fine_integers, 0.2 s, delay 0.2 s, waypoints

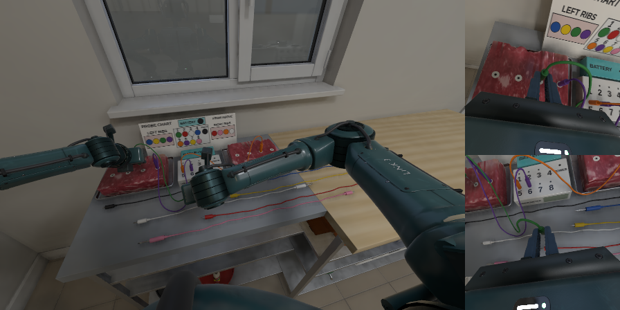R 458 -20 109, 64 5 -77, 9 -100 0, 11. L 656 201 107, 69 -3 -72, -4 -100 0, 11. Base. Head -14 39. Camera 112 -21 515, 75 -19 -63, -25 -97 0
45808,-2043,10896,-29247,-1292,-10669,1080,65623,20074,10724,28940,-633,11691,1080,0,0,0,-2489,6793

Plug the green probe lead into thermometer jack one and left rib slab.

45711,-2029,10931,-29245,-1290,-10671,0,65608,20056,10157,28939,-631,11685,0,1,-37,-1,-2449,6800
